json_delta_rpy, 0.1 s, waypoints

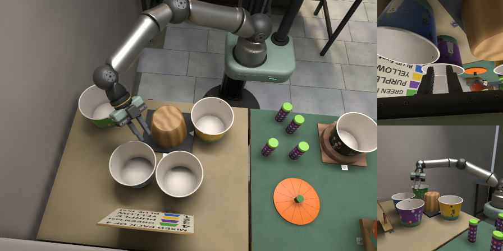R 564 -406 176, 50 50 -70, -78 62 -12, 22. Base. Camera 925 -237 1011, -44 -2 -90, -8 100 2

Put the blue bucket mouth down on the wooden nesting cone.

{"arm": {"position": {"x": -1.5, "y": -3.2, "z": 0.4}, "rotation": {"roll": -2.6, "pitch": 2.2, "yaw": 2.2}}, "base": {"forward": 0.0, "left": 0.4, "turn_left": 0.0}}
